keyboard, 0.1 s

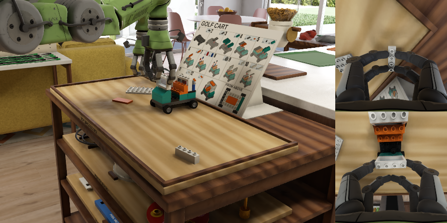R -26 281 1094, 0 100 0, 52 0 -85, 56, tips 19 -37 146, 18 36 146, -18 4 139, -18 -6 139. L -90 360 1437, 0 100 0, 45 0 89, 10, tips 18 14 130, 18 -12 131, -18 -12 131, -18 14 130. Base. Camera 404, 0 34 94, 100 -1 0

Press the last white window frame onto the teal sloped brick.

R> r2 x15 L> x10
